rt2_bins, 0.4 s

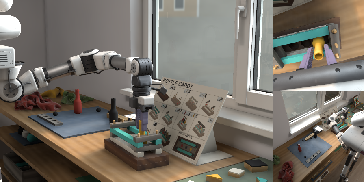R 583 -469 134, 0 0 -100, -12 -99 0, 32. Base. Camera -252 -1673 538, 55 82 -18, 83 -56 0

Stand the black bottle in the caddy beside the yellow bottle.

0 128 128 134 128 128 128 168 128 128 128
